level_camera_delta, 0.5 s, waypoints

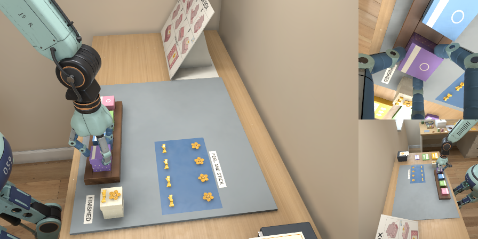R -203 588 546, -1 100 0, 100 1 10, 50, tips 0 -28 146, 30 17 146, -32 18 147. Base. Camera 673, 1 66 75, 100 -1 0

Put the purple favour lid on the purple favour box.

R501511500502500502485t500504499i491497498m509497498 B500500500
